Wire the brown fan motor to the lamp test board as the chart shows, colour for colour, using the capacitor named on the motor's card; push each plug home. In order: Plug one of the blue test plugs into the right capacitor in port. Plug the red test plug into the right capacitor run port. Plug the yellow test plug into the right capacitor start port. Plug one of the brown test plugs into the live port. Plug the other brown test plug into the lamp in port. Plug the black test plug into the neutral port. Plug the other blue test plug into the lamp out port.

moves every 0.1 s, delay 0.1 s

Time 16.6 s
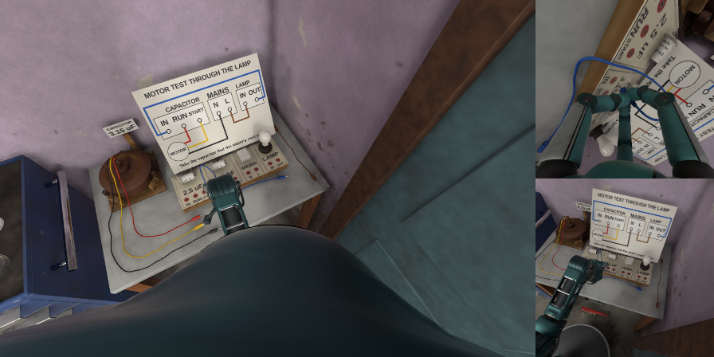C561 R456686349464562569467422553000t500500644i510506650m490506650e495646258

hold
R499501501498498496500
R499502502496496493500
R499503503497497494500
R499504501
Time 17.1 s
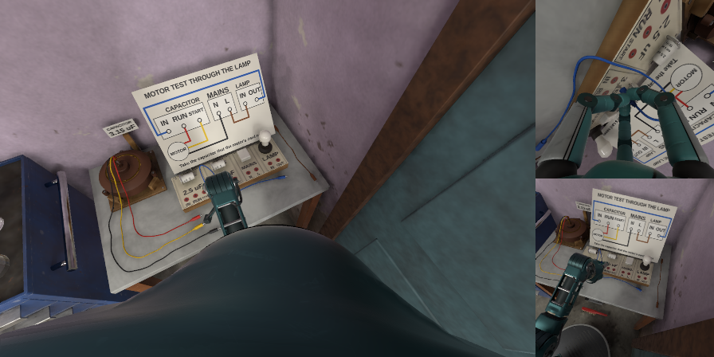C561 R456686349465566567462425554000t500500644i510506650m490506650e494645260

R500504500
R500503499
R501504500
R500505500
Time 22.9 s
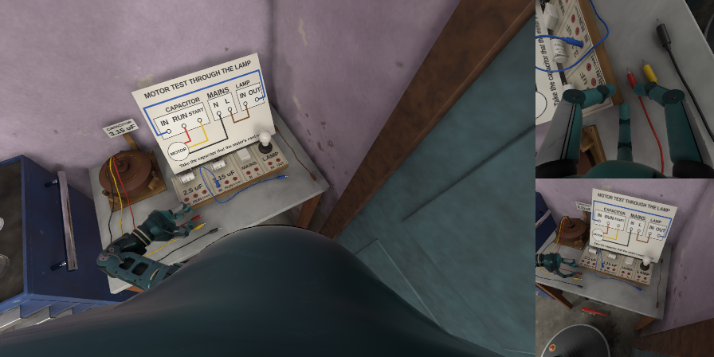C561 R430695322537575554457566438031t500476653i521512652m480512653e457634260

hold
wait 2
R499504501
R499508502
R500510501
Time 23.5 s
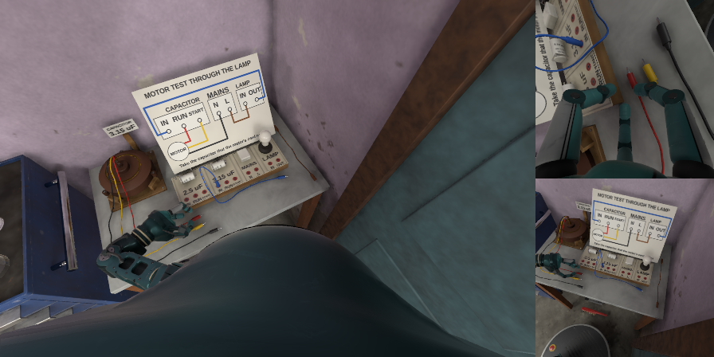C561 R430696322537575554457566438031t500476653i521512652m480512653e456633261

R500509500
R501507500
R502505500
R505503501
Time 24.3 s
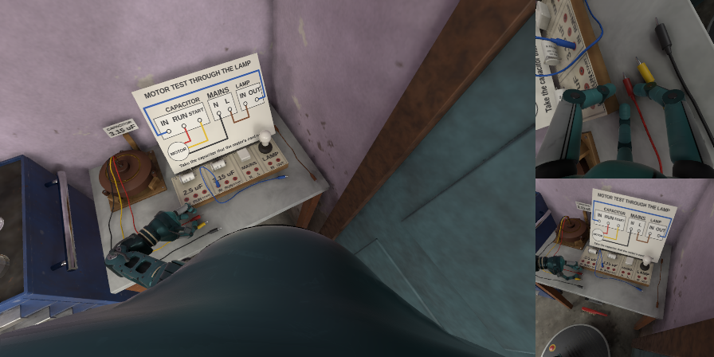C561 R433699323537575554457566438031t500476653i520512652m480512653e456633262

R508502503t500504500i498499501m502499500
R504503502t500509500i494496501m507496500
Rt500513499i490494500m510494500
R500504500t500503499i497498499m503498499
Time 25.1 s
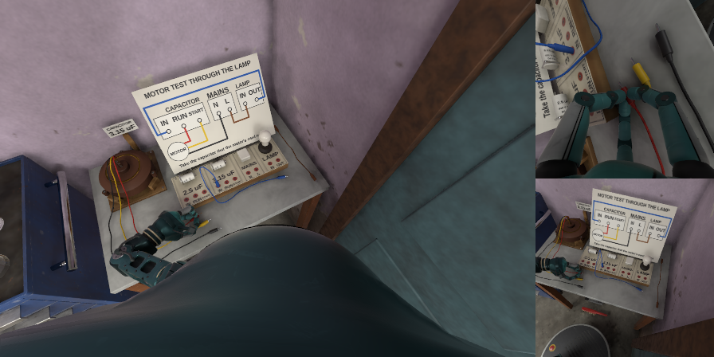C561 R435701324537575554457566438003t500496646i511506650m489506650e458634262

Rt500510494i475485481m526485481
Rt500508496
Ri476486482m525486482
Rt500504498i479488485m522487485
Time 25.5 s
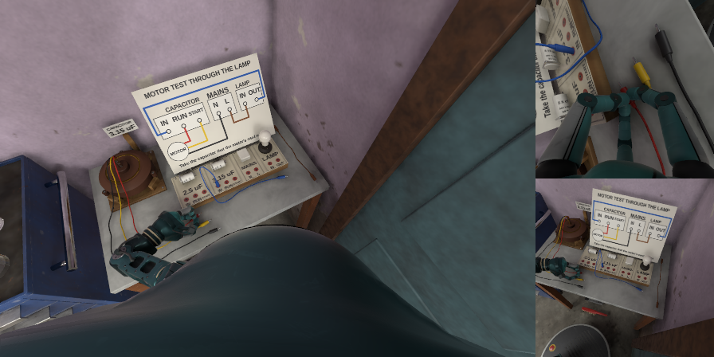C561 R435701324537575554457566438000t500499645i510506650m489506650e457634262

R500502500
hold
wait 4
R500501500t500502499i489493493m512493493
R501501501t500501500i499500500m501500500
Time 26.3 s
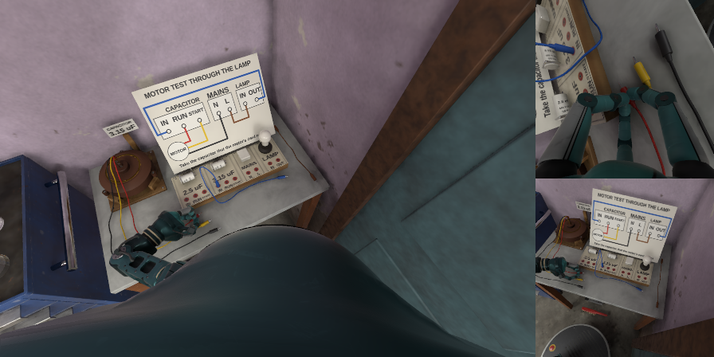C561 R435701324537575554457566438001t500499645i510506650m489506651e458634262

R501500501t500499500i501500500m499500500
R501499501t500498500i501501499m499501499
Rt500497500i501501499m499501499
Rt500497501i501501500m499501500
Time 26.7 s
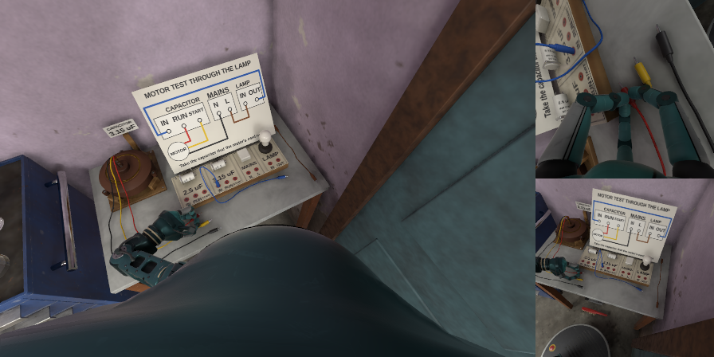C561 R435700324537575554457566438005t500498645i513507651m487508651e459634261

Ri501501500
hold
Rt500499500
hold
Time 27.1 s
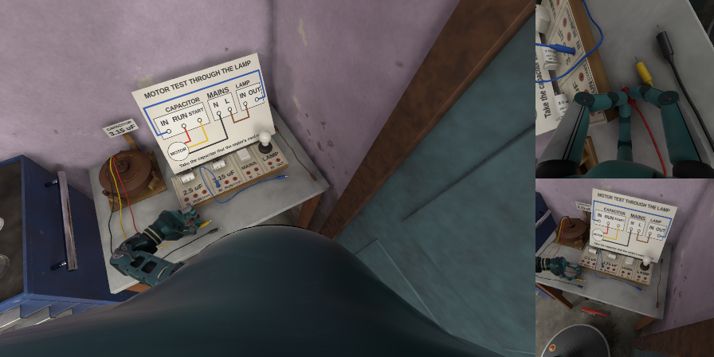C561 R435700324537575554457566438008t500496646i514508650m486508651e459635261

Ri499500500
hold
R499500500
R498500500t500490507i501501502m500500501
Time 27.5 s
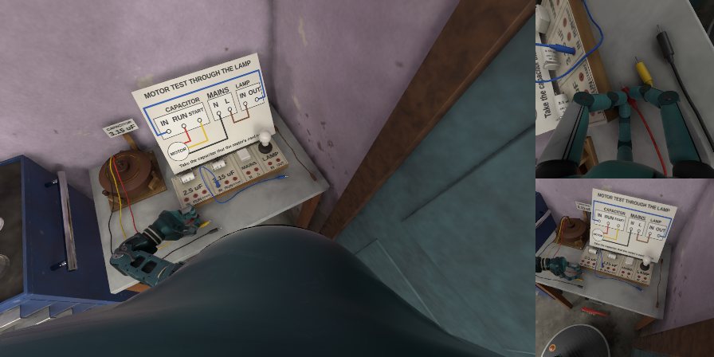C561 R435700324537575554457566438008t500495645i513508651m486508651e459634261

R498501500t500492507i499500502m502499501
R499502499t500495505
R499502499t500502502i501501501m503498501
R499503499t500501499i497499498m503498498
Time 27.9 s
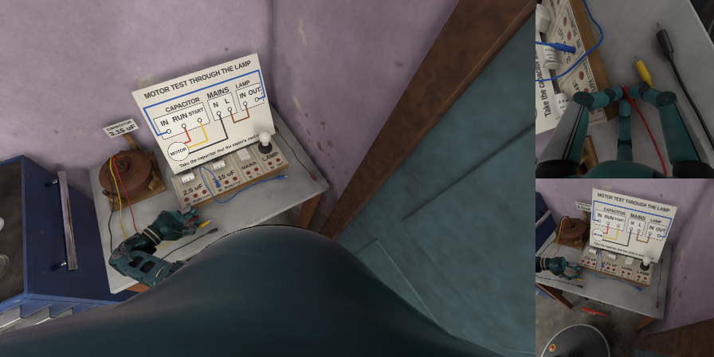C561 R434700324537575554457566438012t500487652i513507652m487507652e457634262

Rt500508495i488493493m511493493
Rt500514491i479488487m520489486
Rt500517489i475486482m524486482
R500502500t500513491i474485480m526485480
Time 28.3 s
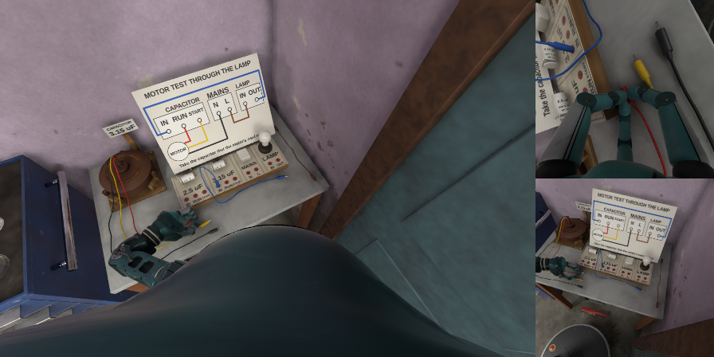C561 R434701324537575554457566438003t500496647i511506651m489506651e457633262

Rt500511493i474485480
Rt500509495m526485480
R500502500
R499499500t500507496i474486480
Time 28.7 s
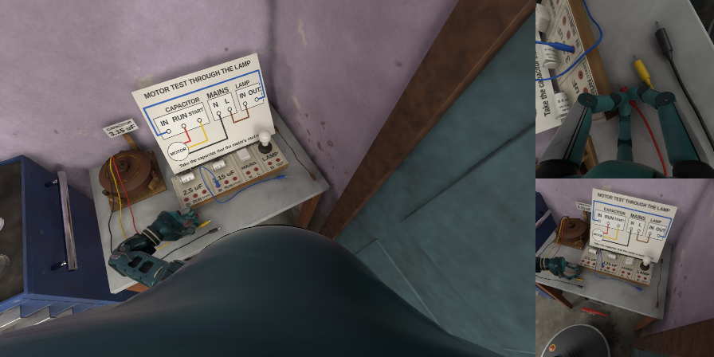C561 R434701324537575554457566438000t500499646i510506650m490506651e456633262

R499495500i474486479m526486479
R500489500t500509494i473486479m526486479
R502483500500501501500i474486480m526486480
R508479498500505506500i475486481m524486481
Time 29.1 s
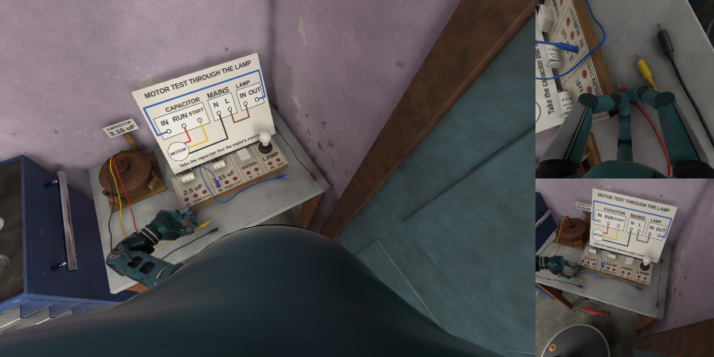C561 R434698323537575554457566438000t500500645i510506650m490506650e459635261

R514477497500510512500
R521479502500515521500
R524481509500519528500
R526484515500522532500
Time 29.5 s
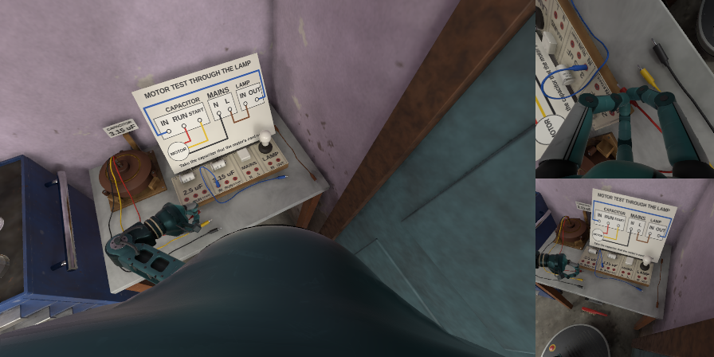C561 R440689324528583548435553446000t500500645i510506650m490506650e470640259

R525486517500522532500
R524488518500522532500
R524488518500522532500
R524488518501523532500
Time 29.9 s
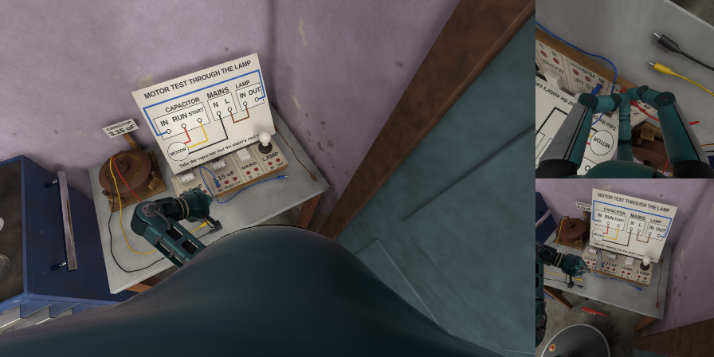C561 R449684330501590543405514472000t500500645i510506650m490506650e481644259

R524488517501523531500
R523487517500524531500
R522486517500524532500
R520486518500524531500
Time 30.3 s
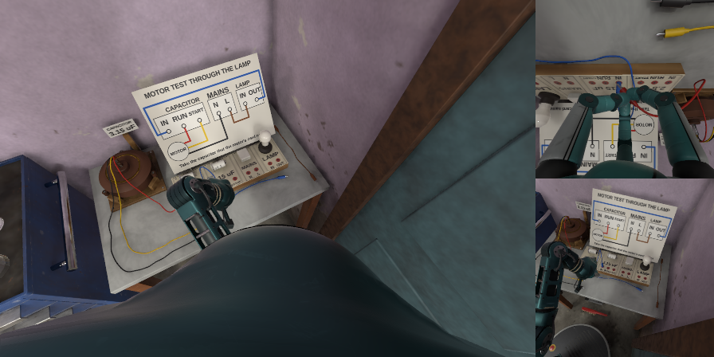C561 R458678338476585548405470505000t500500645i510506650m490506650e490645259

R518486519499524531500
R515487521497524531500
R511491522496523531500
R503505523496519527500
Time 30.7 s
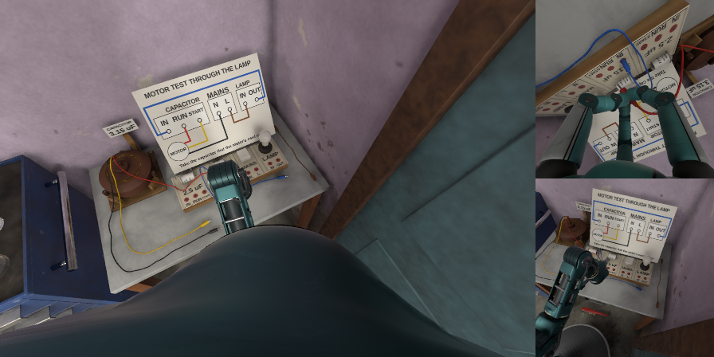C561 R465673346459571557434433535000t500500645i510506650m490506650e495645261

R496520521497514521500
R494528514498507511500
R495529506
R497523501
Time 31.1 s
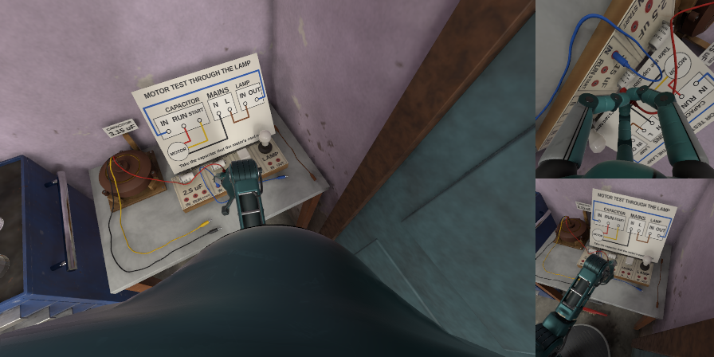C561 R464680354452562562459422547000t500500645i510506650m490506650e497645263

R499515499
R500507499
hold
hold
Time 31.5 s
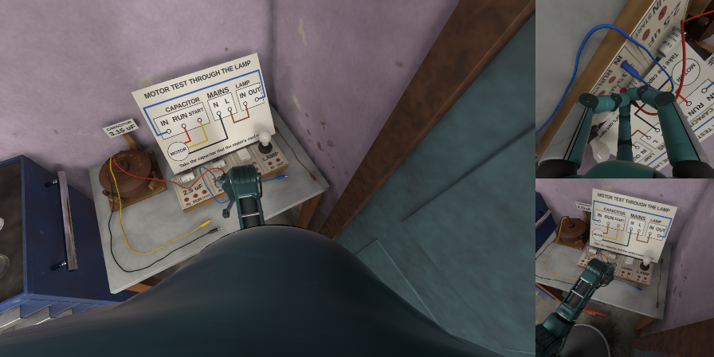C561 R463686354452562562459422547000t500500645i510506650m490506650e497645262

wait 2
R500503499499500498500
R501506499498499497500
R501507499
R501505500
